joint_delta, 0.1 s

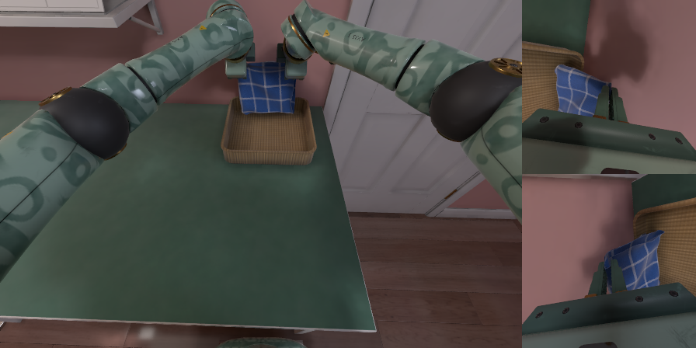R joints 101 9 -89 53 -148 67 127, 790 -83 174, 76 0 -65, -65 0 -76, 9. L joints 94 2 -70 46 56 -74 -22, 794 59 174, 76 1 -65, 65 0 76, 4. Torso joints 251. Base. Head 0 52. Camera 179 0 459, 62 0 -78, 0 -100 0

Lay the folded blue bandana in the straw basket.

R503504460511516476537495 L486505493511487509511502 T499 B500500500
